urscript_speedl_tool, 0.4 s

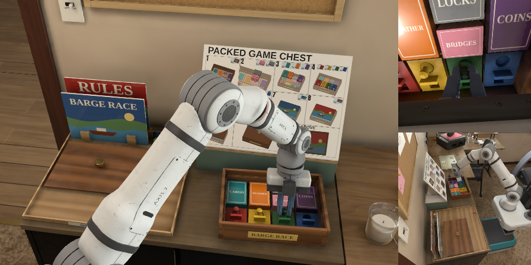R 230 959 819, -2 98 -21, 100 0 -10, 14. Base. Camera 1007, 0 64 77, 100 0 0

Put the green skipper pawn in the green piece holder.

speedl(in_tool([0.002, 0.000, 0.009, 0.00, 0.00, 0.00]), a=5)
rq_move(254)
set_base([0.000, 0.000, 0.000])
